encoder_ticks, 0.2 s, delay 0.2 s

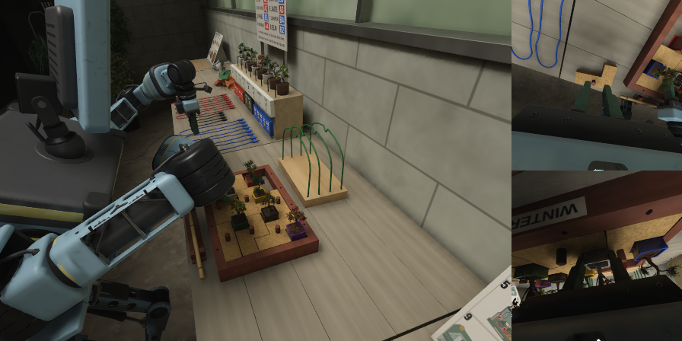R joints 139 -8 -107 108 -114 85 -59, 446 99 66, 64 -1 -77, 1 100 0, 42. L joints 129 72 -71 118 106 -111 -123, 407 360 190, 0 -2 -100, 12 -99 2, 23. Torso joints 355. Base. Camera 378 -584 601, 21 80 -56, 95 -31 -8
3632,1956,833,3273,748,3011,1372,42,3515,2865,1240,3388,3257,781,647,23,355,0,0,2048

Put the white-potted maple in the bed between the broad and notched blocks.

3631,1956,833,3273,747,3011,1373,57,3515,2865,1240,3388,3257,781,648,23,355,0,0,2048
